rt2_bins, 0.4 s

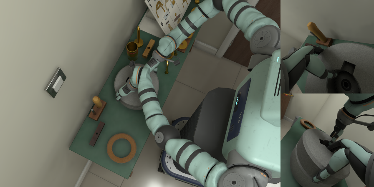R 425 -164 841, 6 31 -95, 59 76 28, 71, tips 11 -12 102, 18 71 106, 4 72 105. L 495 -71 843, -3 -25 -97, -59 -78 22, 67, tips 12 -12 105, 19 -92 102, 3 -92 104. Camera 309 298 2119, 9 -28 -95, -95 -31 0

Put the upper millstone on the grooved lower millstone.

0 126 126 127 128 128 128 79 127 119 130 127 131 128 128 128 128 130 130 128 128 128 128 89 127 133 130 129 120 129 128 124 129
